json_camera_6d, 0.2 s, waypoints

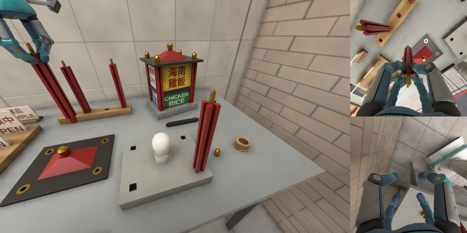R 484 83 187, 0 81 58, -100 -4 6, 55, tips 0 -34 123, 34 0 123, 0 34 123, -34 0 123. L -336 -142 283, 1 82 57, 96 -16 22, 13, tips 0 13 123, 14 0 122, 0 -14 122, -13 0 122. Base. Head 15 35. Camera 306, 0 -82 -57
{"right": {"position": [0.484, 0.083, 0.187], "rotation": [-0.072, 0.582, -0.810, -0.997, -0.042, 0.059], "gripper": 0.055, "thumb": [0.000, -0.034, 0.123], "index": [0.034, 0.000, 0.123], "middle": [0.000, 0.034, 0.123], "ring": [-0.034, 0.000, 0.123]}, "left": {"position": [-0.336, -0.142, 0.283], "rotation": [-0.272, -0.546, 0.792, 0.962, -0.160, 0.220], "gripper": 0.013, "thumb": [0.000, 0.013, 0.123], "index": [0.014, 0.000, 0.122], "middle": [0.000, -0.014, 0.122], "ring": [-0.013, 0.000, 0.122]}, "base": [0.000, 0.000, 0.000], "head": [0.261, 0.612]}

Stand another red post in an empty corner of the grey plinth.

{"right": {"position": [0.484, 0.084, 0.187], "rotation": [-0.072, 0.582, -0.810, -0.997, -0.042, 0.058], "gripper": 0.055, "thumb": [0.000, -0.034, 0.123], "index": [0.034, 0.000, 0.123], "middle": [0.000, 0.034, 0.123], "ring": [-0.034, 0.000, 0.123]}, "left": {"position": [-0.295, -0.121, 0.258], "rotation": [-0.272, -0.545, 0.793, 0.962, -0.159, 0.220], "gripper": 0.000, "thumb": [0.000, -0.013, 0.104], "index": [-0.020, 0.000, 0.096], "middle": [0.000, 0.019, 0.096], "ring": [0.020, 0.000, 0.095]}, "base": [0.000, 0.000, 0.000], "head": [0.260, 0.612]}
